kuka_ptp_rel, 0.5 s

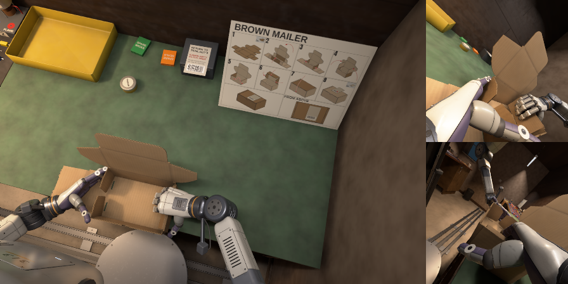R joints -7 43 -33 102 97 -54 -91, 285 -126 913, -2 38 -93, -4 93 38, 25, tips 84 13 103, 21 53 121, 4 52 124, -11 54 117, -26 55 109. L joints -28 19 -19 87 140 -45 -55, 274 51 932, 0 -100 -7, -100 0 -2, 96, tips 60 29 106, 26 -138 103, 5 -144 110, -16 -138 105, -32 -123 85. Torso joints 925. Base. Camera 208 -292 1871, 32 7 -94, 25 -97 1

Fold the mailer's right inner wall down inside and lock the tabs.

R: PTP_REL {A1 -0.11, A2 0.08, A3 0.13, A4 -0.08, A5 0.25, A6 -0.06, A7 -0.29}
R: GRIP(0.0)
R: SET_index({index_x -1.0, index_y -10.0, index_z -7.9})
R: SET_middle({middle_x 0.2, middle_y -1.8, middle_z -1.9})
R: SET_ring({ring_x 1.5, ring_y -10.0, ring_z -9.8})
R: SET_little({little_x 1.0, little_y -3.6, little_z -3.8})
L: PTP_REL {A1 -0.05, A2 -0.06, A3 -0.06, A4 0.12, A5 -0.10, A6 0.18, A7 -0.04}
